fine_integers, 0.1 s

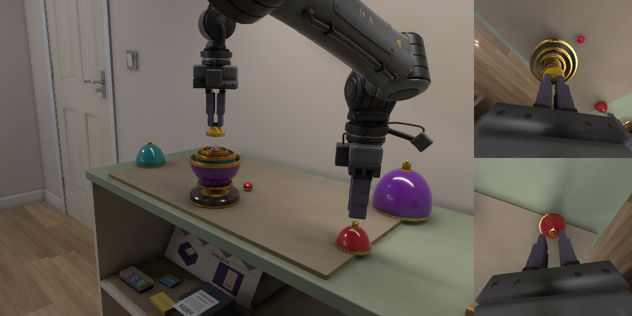R 265 -331 85, 0 0 -100, -77 -64 0, 23. L 179 2 201, 0 0 -100, 77 -64 0, 11. Base. Camera -273 -695 335, 57 78 -26, 81 -59 2
26472,-33050,8546,-28450,13288,-5,2319,17870,242,20105,-28480,-13260,13,1091,0,0,0

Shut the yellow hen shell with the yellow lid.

26441,-32956,7496,-28451,13284,0,2319,17839,495,18305,-28485,-13260,-3,881,2,-5,0
